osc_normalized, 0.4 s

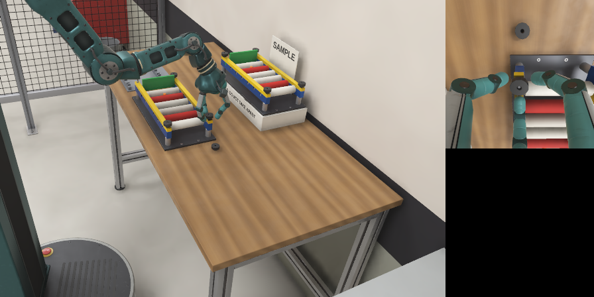R 538 155 89, 0 0 -100, -97 23 0, 39, tips 0 -27 152, 24 14 153, -24 14 152. Base. Camera 346 -976 756, 18 80 -57, 98 -17 7

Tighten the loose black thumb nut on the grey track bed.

[0.006, -0.002, 0.003, 0.009, 0.000, 0.567, 0.66, 0.000, 0.036, 0.000, -0.028, -0.016, 0.000, 0.026, -0.015, 0.000, 0.000, 0.000, 0.000]
